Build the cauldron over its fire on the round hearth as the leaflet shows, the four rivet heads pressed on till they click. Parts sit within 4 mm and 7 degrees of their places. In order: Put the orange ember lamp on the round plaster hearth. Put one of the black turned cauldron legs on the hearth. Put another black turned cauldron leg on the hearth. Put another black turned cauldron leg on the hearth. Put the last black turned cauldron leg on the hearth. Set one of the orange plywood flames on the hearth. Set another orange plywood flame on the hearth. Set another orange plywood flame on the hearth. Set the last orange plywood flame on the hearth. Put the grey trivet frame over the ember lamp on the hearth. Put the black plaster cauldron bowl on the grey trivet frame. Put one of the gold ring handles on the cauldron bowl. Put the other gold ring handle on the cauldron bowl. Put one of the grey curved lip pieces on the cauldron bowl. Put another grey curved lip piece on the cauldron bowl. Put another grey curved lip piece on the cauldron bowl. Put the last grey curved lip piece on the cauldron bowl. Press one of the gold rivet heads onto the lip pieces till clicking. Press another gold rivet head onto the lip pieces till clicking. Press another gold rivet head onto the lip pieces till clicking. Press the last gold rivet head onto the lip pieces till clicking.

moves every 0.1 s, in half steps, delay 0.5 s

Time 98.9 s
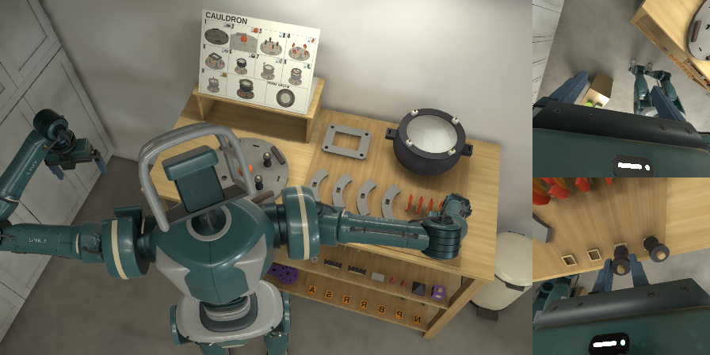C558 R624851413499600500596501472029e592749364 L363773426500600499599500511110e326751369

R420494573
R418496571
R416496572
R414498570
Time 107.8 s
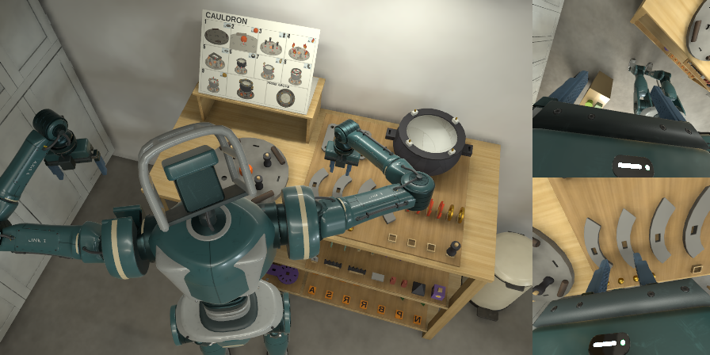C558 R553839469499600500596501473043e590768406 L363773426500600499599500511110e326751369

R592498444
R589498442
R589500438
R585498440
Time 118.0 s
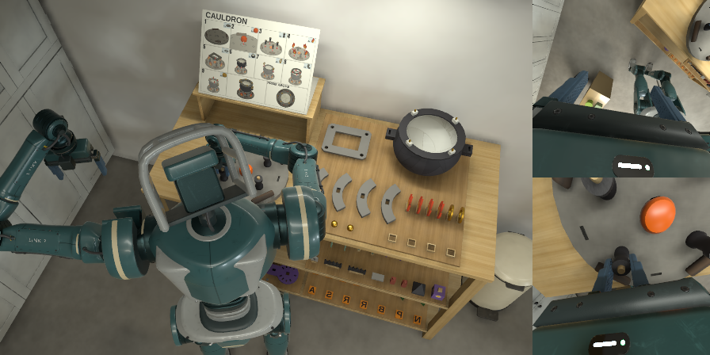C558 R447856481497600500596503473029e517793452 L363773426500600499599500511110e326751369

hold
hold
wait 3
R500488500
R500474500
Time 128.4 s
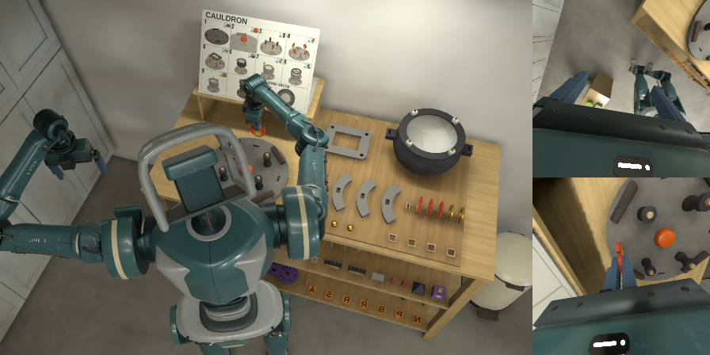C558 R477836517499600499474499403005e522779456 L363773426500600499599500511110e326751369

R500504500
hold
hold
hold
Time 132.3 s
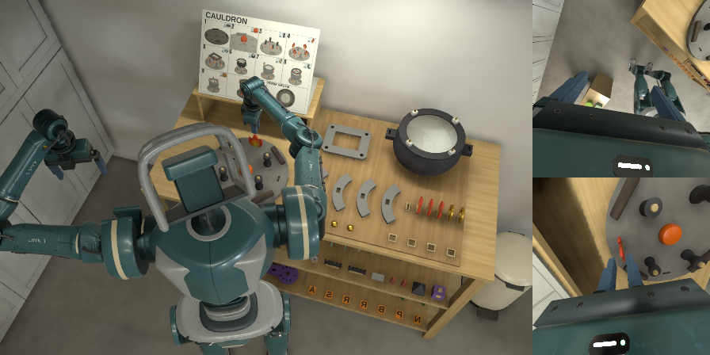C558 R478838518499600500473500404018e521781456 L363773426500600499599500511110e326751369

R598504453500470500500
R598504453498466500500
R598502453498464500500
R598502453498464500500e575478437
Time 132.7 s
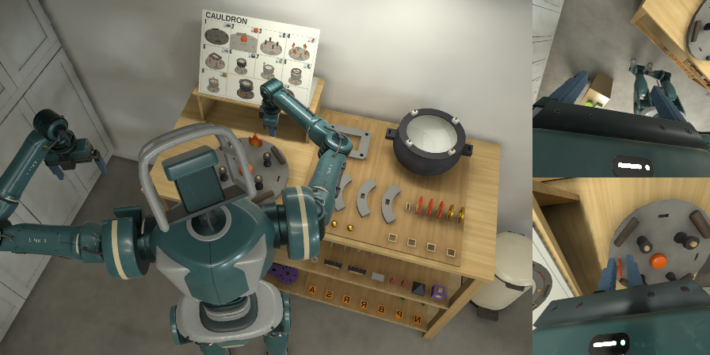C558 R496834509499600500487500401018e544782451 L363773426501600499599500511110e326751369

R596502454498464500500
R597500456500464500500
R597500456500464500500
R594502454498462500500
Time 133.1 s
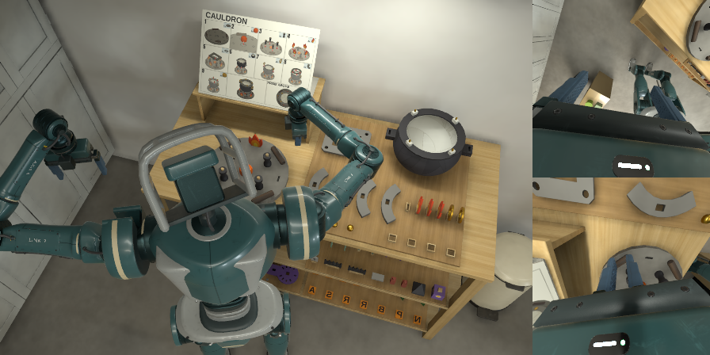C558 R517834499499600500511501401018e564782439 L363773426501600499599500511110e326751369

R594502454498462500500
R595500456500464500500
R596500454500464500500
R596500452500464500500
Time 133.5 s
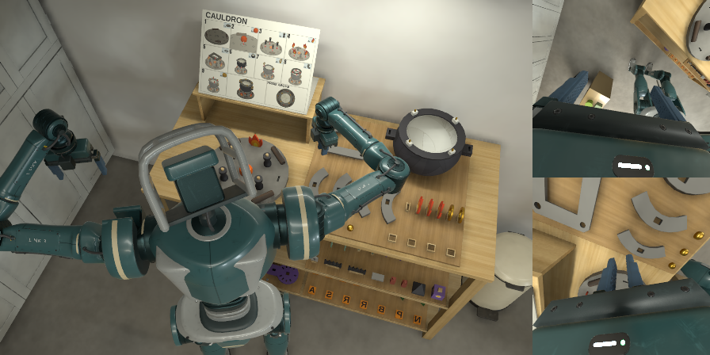C558 R539834489499600500538501407018e579777425 L363773426501600499599500511110e326751369

R596502454500464500500
R598502453500464500500
R596500452500466500500
R598500451500468498500
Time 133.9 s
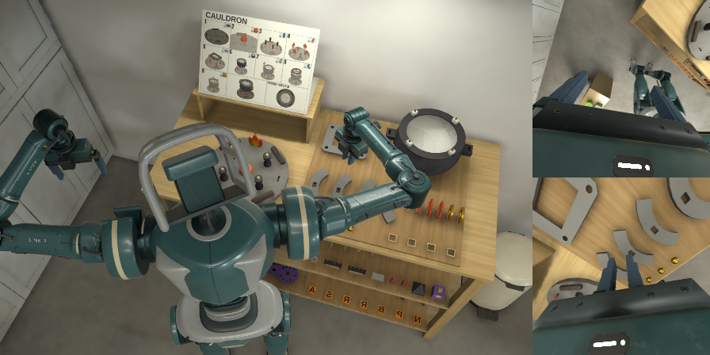C558 R560835478498600500562501422018e589770409 L363773426500600499599500511110e326751369

R598502451500470498500
R596504452500474500500
R594508452498476500500
R587514456500480498500
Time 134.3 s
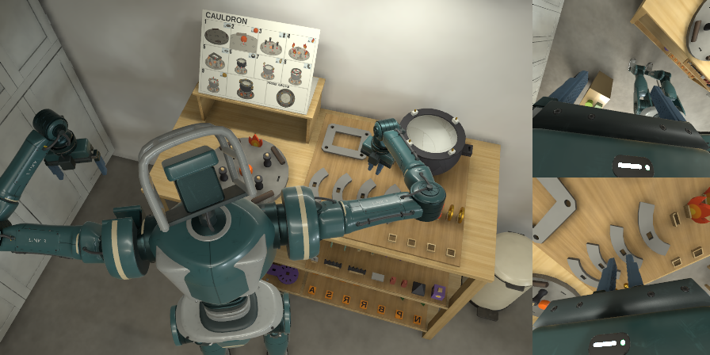C558 R581835468498600500581501442018e593762396 L363773426500600499599500511110e326751369

R567526466500486498500
R546534478500492500500
R521532490500496500500
R506524497
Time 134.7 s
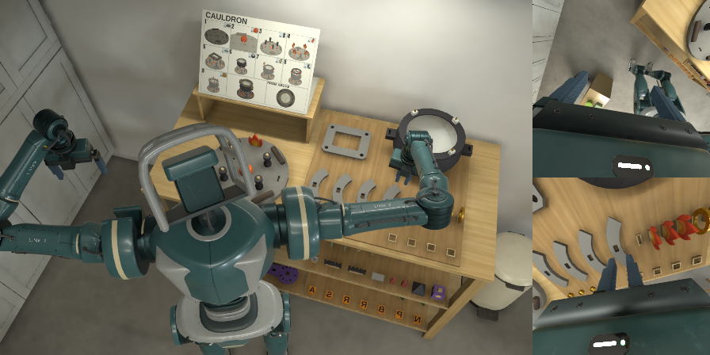C558 R603835457498600500592501461018e594755387 L363773426500600499599500511110e326751369

R498512500
R500504500
hold
hold
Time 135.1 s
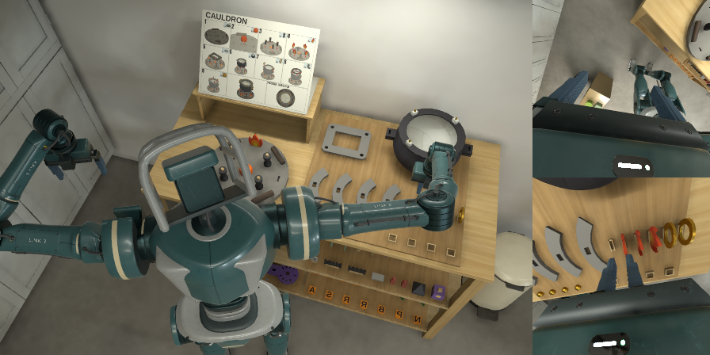C558 R618841450498600500596501472018e594754386 L363773426500600499599500511110e326751369

hold
R500508500
R500518500
R500528498
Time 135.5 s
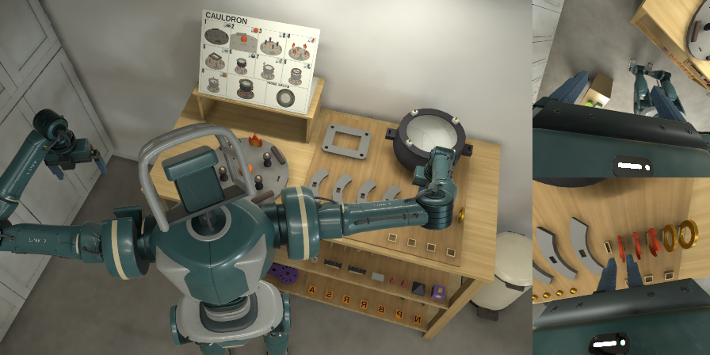C558 R619844449499600500596501472018e594756387 L363773426500600499599500511110e326751369

R500532500500498500500
R500532500
R500532500
R500528500
R500520500
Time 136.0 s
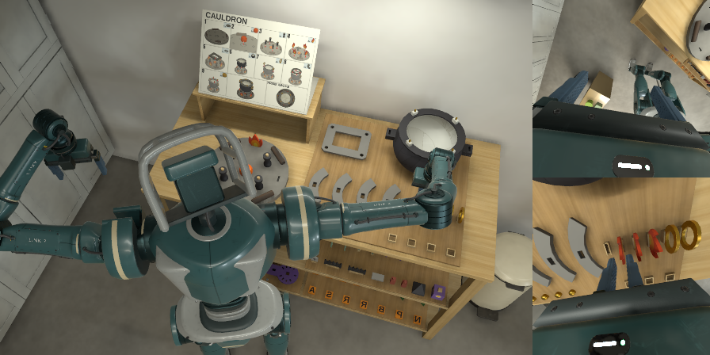C558 R619847449499600500596501472018e594756388 L363773426500600499599500511110e326751369

R500512498
hold
hold
R500498502500500500482
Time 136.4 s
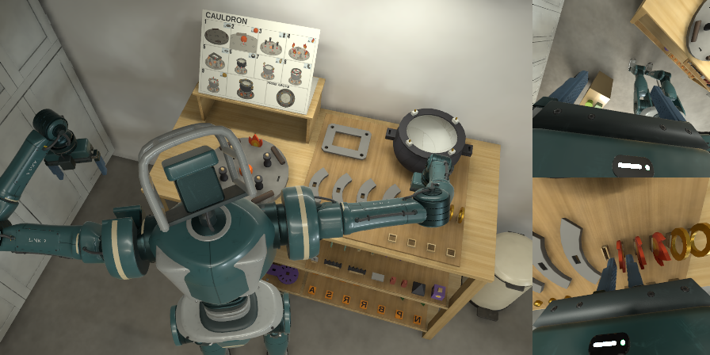C558 R618854449499600499596501473018e594759391 L363773426500600499599500511110e326751369

hold
hold
hold
hold
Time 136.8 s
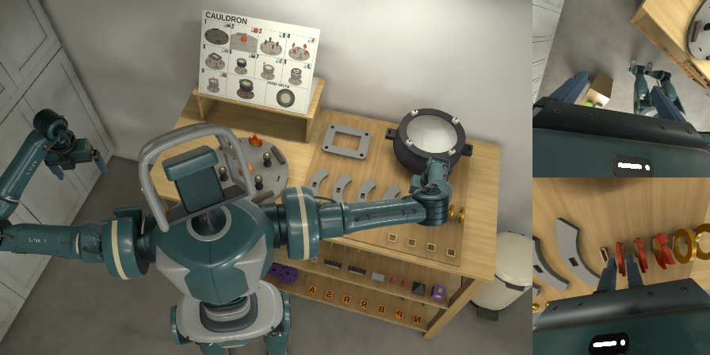C558 R618856449499600499596501473018e594760392 L363773426500600499599500511110e326751369

hold
R500488500
R500470500
R500448500
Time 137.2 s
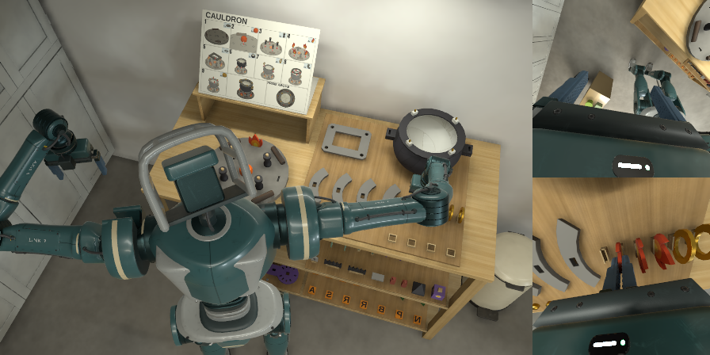C558 R619856449499600499596501473005e594760392 L363773426500600499599500511110e326751369

R498434500
R485440509500498500500
R466454523500496500500
R441468537500490502500
R420478547500484502500
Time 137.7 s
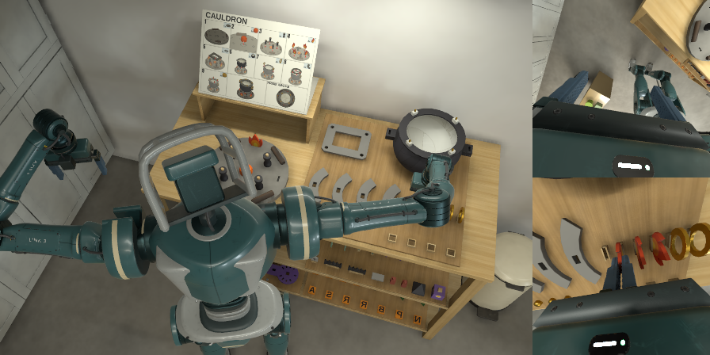C558 R619852449499600499596501473005e594759390 L363773426500600499599500511110e326751369

R408488550500480500500
R402494549500478500500
R401496545500476500500
R399498543500472502500
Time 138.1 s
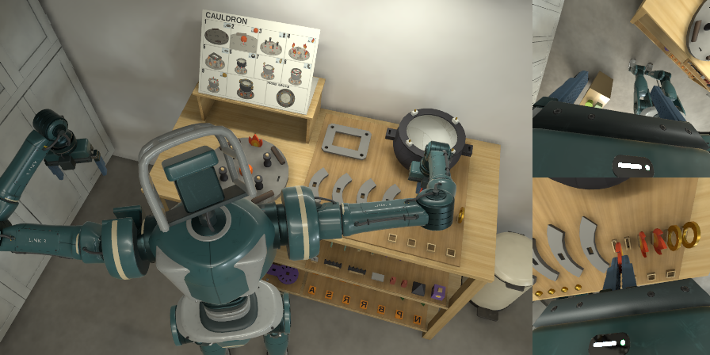C558 R613839452499600500597501476005e594755387 L363773426500600499599500511110e326751369

R397498541500470502500
R397496537500468502500e490530547
R396496531500466500500e486524549
R394496527500466500500
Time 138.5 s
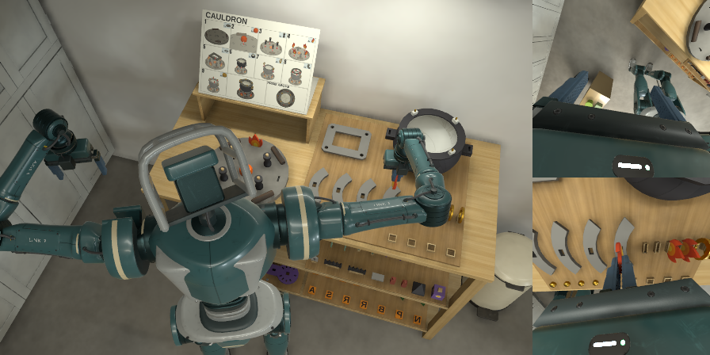C558 R593837463499600499600501491005e594758391 L363773426500600499599500511110e326751369

R393498521500466502500
R393498519500464502500
R393496513500462500500
R394496509500462500500
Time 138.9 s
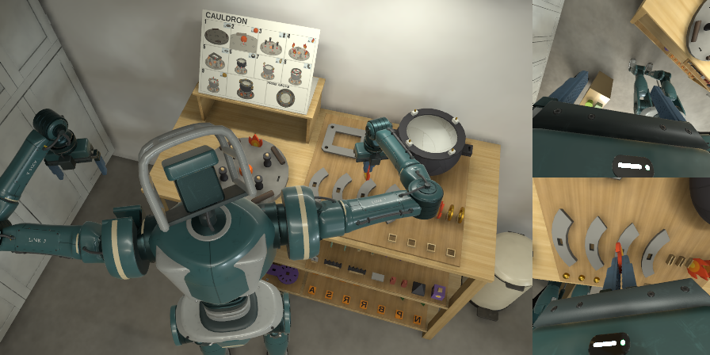C558 R570836472499600499599502515005e592765400 L363773426500600499599500511110e326751369

R394496505500464502500
R392496501500464502500
R393496497500464500500
R393498491500464500500e449520557
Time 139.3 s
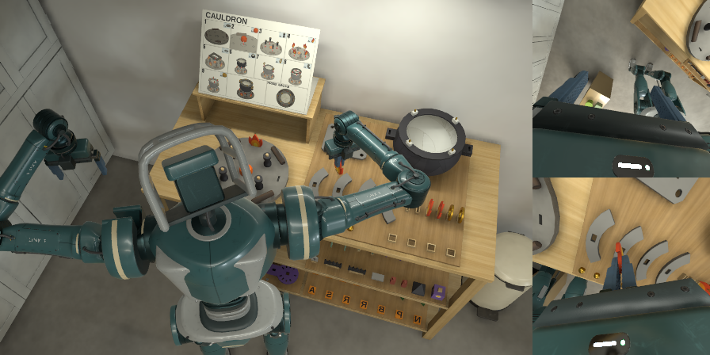C558 R547835476499600499591502541005e588771412 L363773426500600499599500511110e326751369

R392498487500466500500e447514555
R392496483500466502500
R394496479500468502500
R395498475500472500500
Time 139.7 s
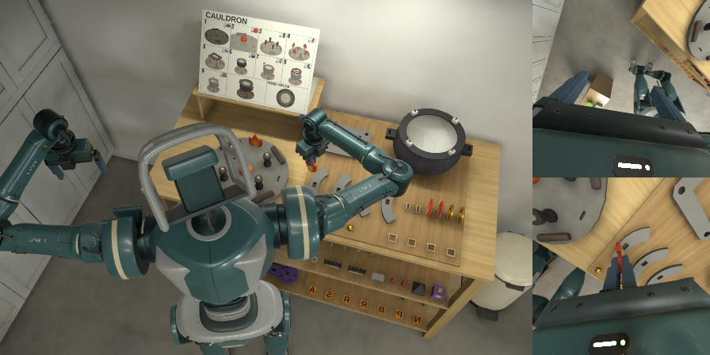C558 R523834477498600499576502566005e579777424 L363773426500600499599500511110e326751369

R395498471500474500500
R397500467500474500500
R401506464500478502500
R403514464500480502500
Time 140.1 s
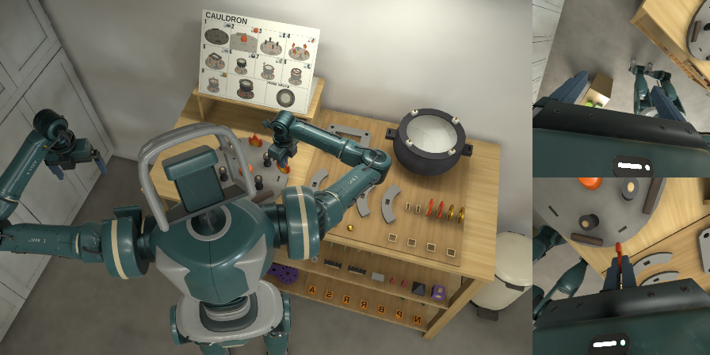C558 R499833474498600499556502583005e567781437 L363773426500600499599500511110e326751369

R417530465500484500500e429516520
R435544471500490500500
R462556483
R485560493500498502500
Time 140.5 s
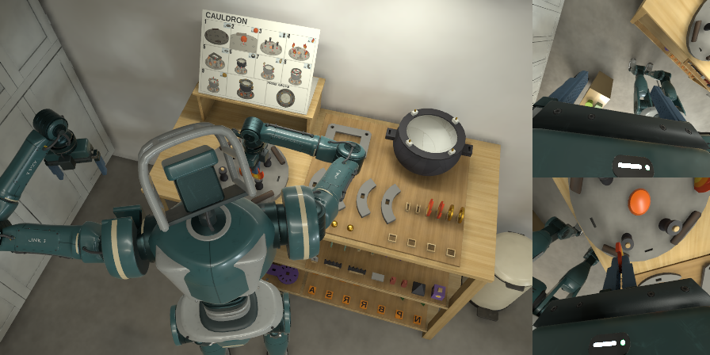C558 R476833467499600499538502593005e551785446 L363773426500600499599500511110e326751369

R498548498
R500528500
R500514500
hold
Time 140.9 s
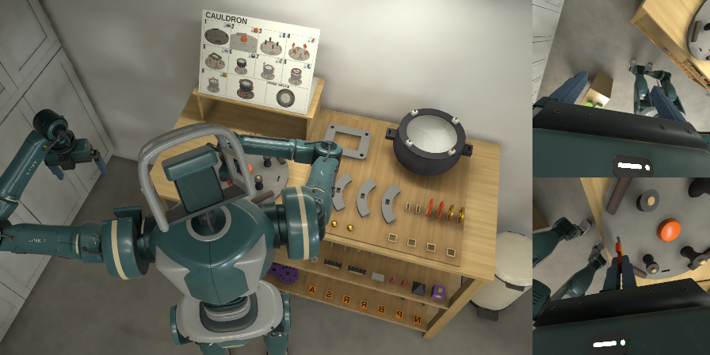C558 R460841460499600498528502596005e535790451 L363773426500600499599500511110e326751369

hold
hold
hold
R502500500502500498500
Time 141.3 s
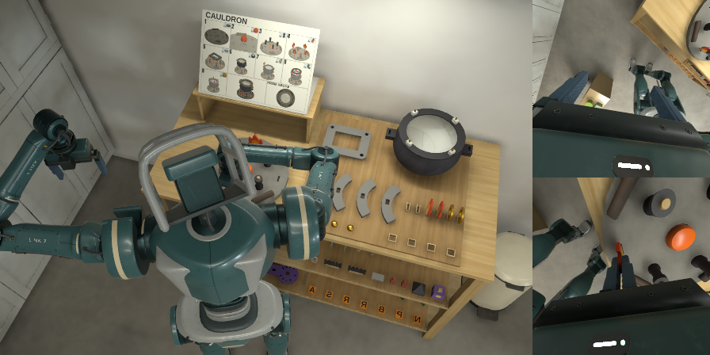C558 R459850460498600498528502596005e534794449 L363773426500600499599500511110e326751369

R502504498
R502506498502500500500
R502510500
R500510500
R500512500
R500512500
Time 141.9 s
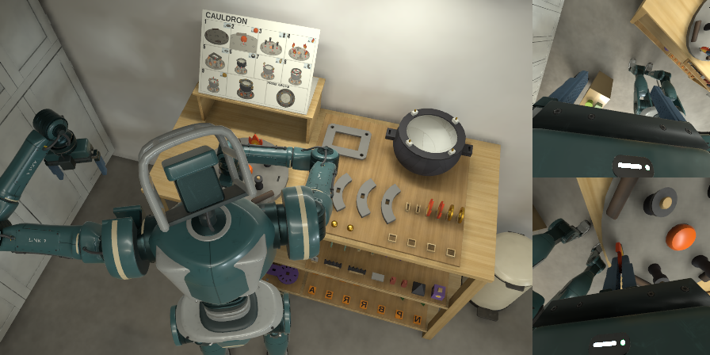C558 R459850460499600499528501596005e534795449 L363773426500600499599500511110e326751369

R500510500
R500510500
R500508500
hold
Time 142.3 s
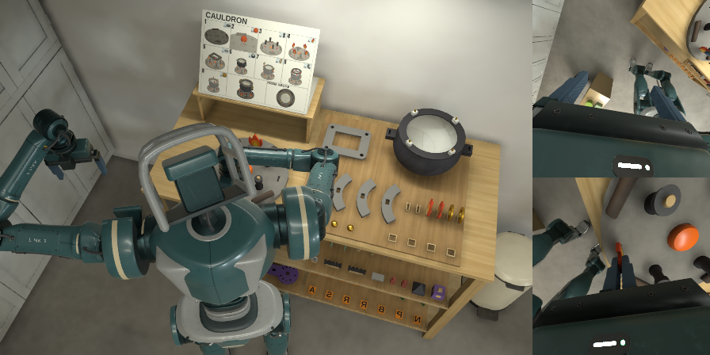C558 R459852460499600500528501596005e534795449 L363773426500600499599500511110e326751369

hold
R500502500500500500513
hold
hold
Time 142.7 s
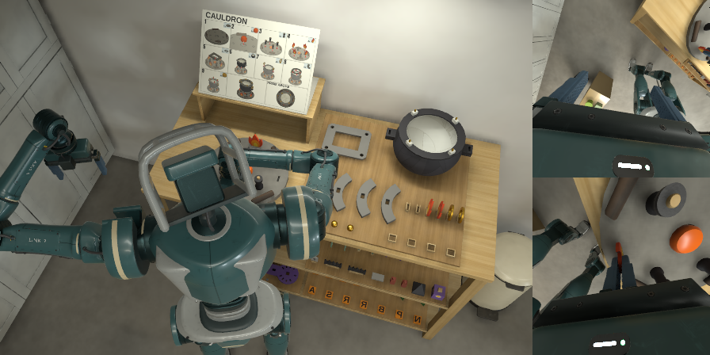C558 R459855460499600500528501596005e534796448 L363773426500600499599500511110e326751369

hold
hold
hold
R500486500
R500470500
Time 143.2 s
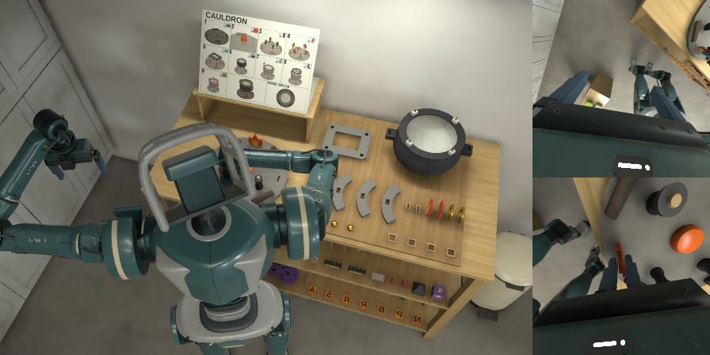C558 R459855460499600500528501596018e533796448 L363773426500600499599500511110e326751369

R500450502
R504436502500502500500
R519440508500504498500
R537456515500506500500
R564470525500510500500
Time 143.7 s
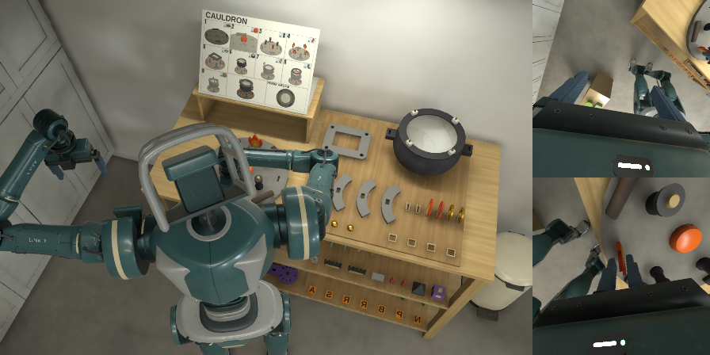C558 R459853460499600500528501596018e534796448 L363773426500600499599500511110e326751369

R589482532500514500500
R599490536498518500500
R603496533498522500500
R603498529500524500500e577476461
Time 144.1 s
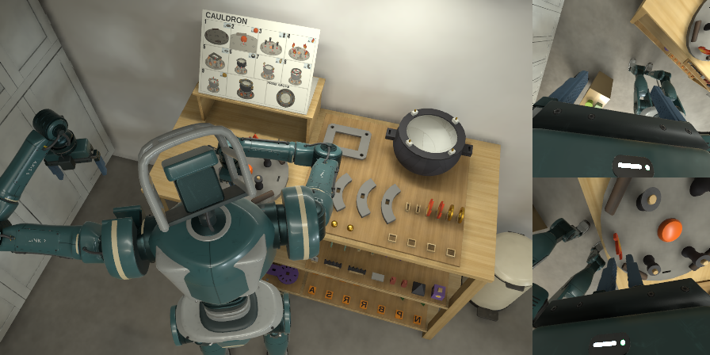C558 R462840461500600500530500596018e535791450 L363773426500600499599500511110e326751369

R605500527500526498500
R606500523500528500500
R606500519500528500500
R608500515500530500500
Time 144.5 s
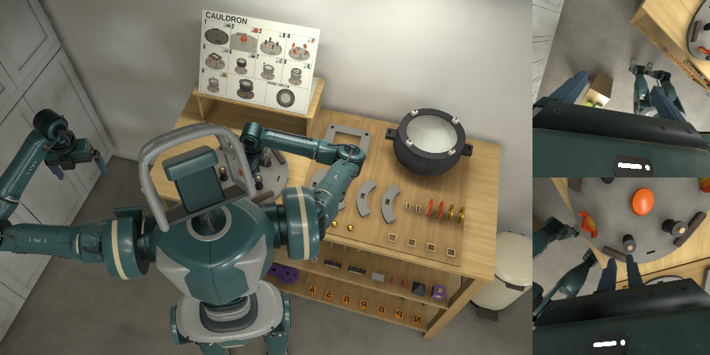C558 R481837468499600500541501591018e551787446 L363773426500600499599500511110e326751369

R607500511498532500500
R609498509500534498500
R609500503500534498500
R606500499500536500500
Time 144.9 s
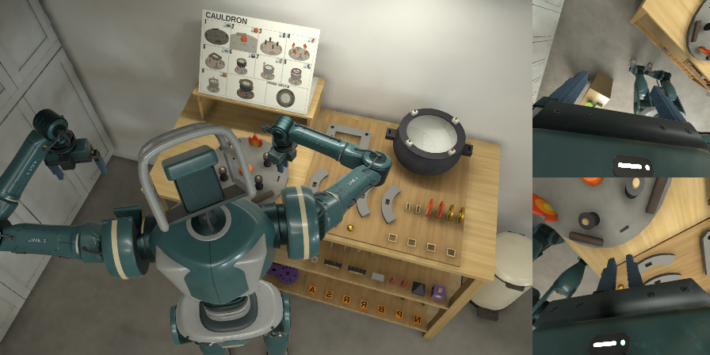C558 R505837473499600500559501581018e567783436 L363773426500600499599500511110e326751369

R608500497500536500500
R606498493500536500500
R607498487500536500500
R607498483500534500500
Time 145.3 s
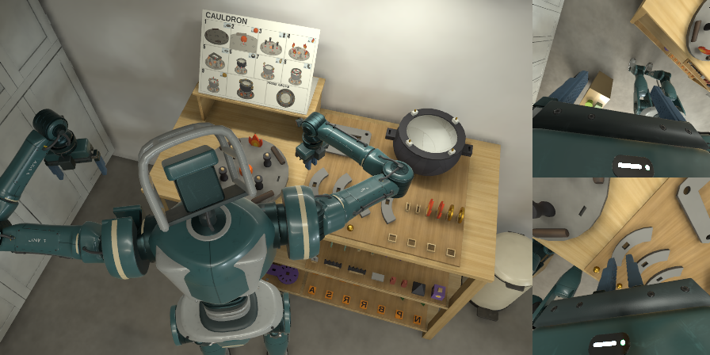C558 R529836476499600500577501564018e580778423 L363773426500600499599500511110e326751369

R607498481500534498500
R604498477500534498500
R604500473500532500500
R604500467500530500500
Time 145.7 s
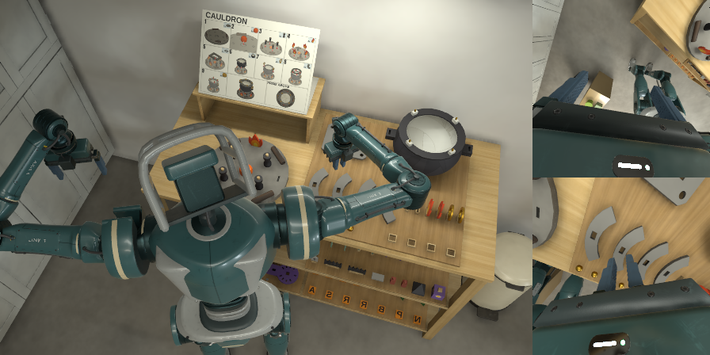C558 R552836474499600500592501540018e588772411 L363773426500600499599500511110e326751369

R603498463500530500500
R599498461500528500500
R599498459500526498500
R599500455500524498500
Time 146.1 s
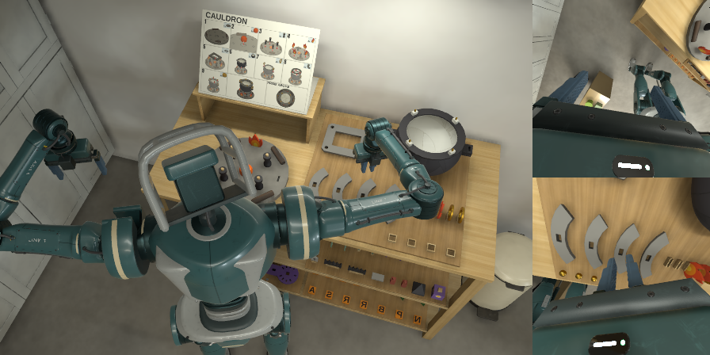C558 R576836470499600500599501515018e592765400 L363773426500600499599500511110e326751369

R596502454500522500500e504492476
R592506452500520500500e500494482
R582512453500516500500e501496488
R563524460500510498500e500498498
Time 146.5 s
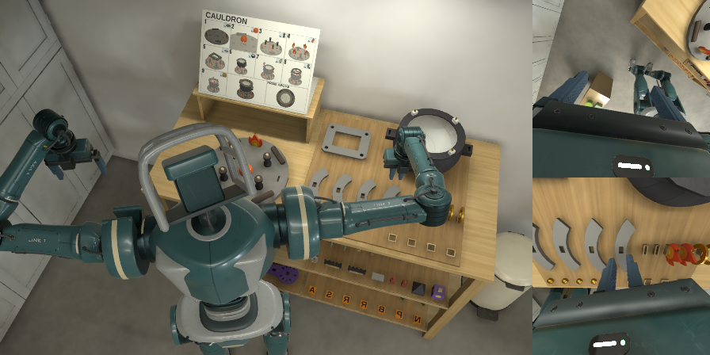C558 R598836462499600500600501493018e594758391 L363773426500600499599500511110e326751369

R544530474500506498500e501506506
R521530486
R506524497
R500514500500500500500
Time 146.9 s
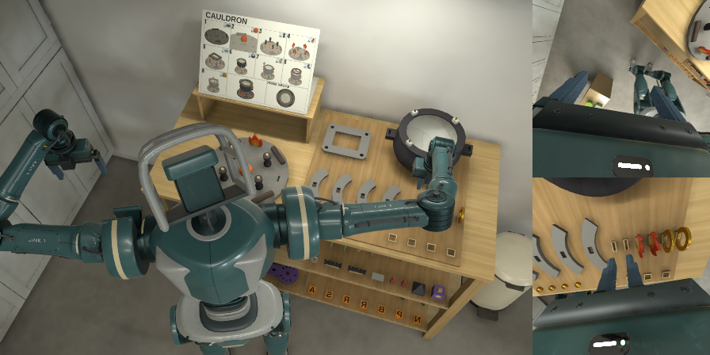C558 R619837451499600500597501476018e594755386 L363773426500600499599500511110e326751369

hold
hold
hold
hold
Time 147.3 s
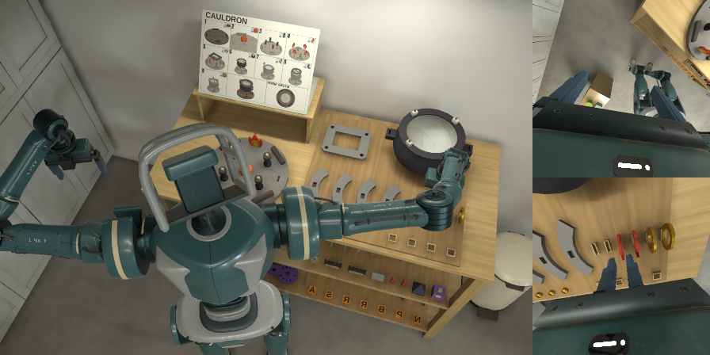C558 R627843446499600500596501473018e594756387 L363773426500600499599500511110e326751369

R500508502
R500518502
R498528502
R498532502
R500534502
R500532500
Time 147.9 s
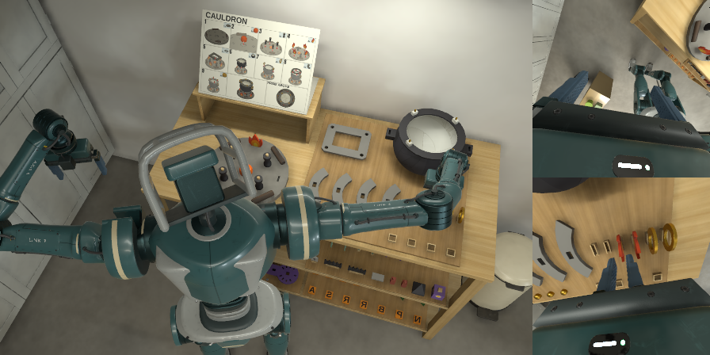C558 R627844446499600500596501473018e594757387 L363773426500600499599500511110e326751369

R500526500
R500520500
R500512500
hold
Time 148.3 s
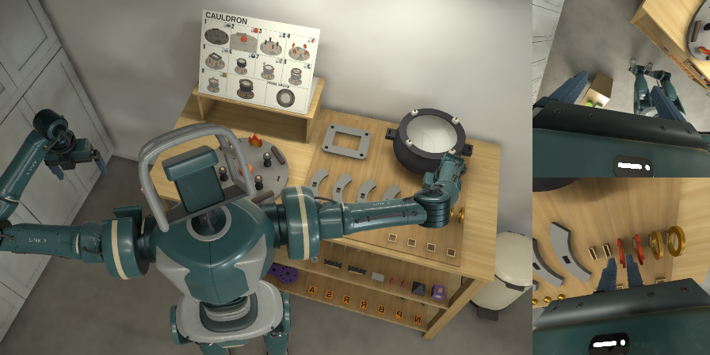C558 R627851447499600500596501473018e594759390 L363773426500600499599500511110e326751369

hold
R500500500500500500482
hold
hold
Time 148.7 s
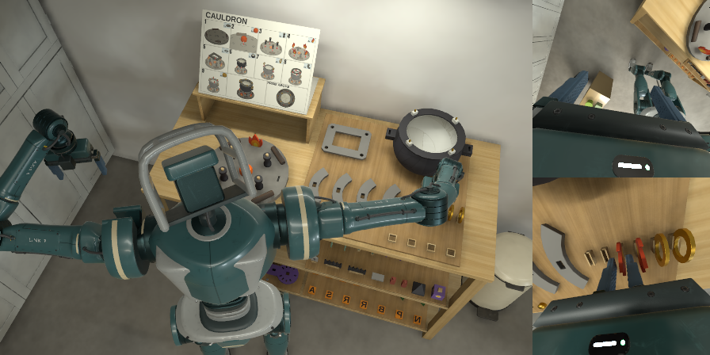C558 R627856447499600500596501472018e594762392 L363773426500600499599500511110e326751369

hold
hold
hold
hold
hold
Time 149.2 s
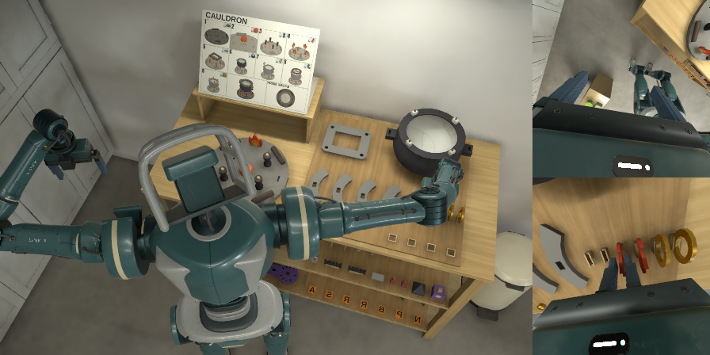C558 R627856447499600500596501472009e594762393 L363773426500600499599500511110e326751369

R500486500
R500472500
R500450500
R498434502500500502500
R486438505
R469452511
